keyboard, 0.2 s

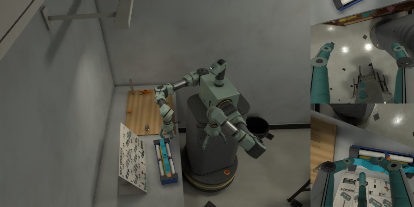R 8 1462 1123, 0 100 -1, -20 -1 -98, 43, tips 0 -30 147, 25 15 146, -25 15 147. L 275 1294 948, 0 100 0, -31 0 95, 142, tips 0 82 147, 71 -41 147, -71 -41 147. Base. Camera 1624, -4 71 71, 100 6 0

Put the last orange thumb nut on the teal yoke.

B -7 -24 0.0
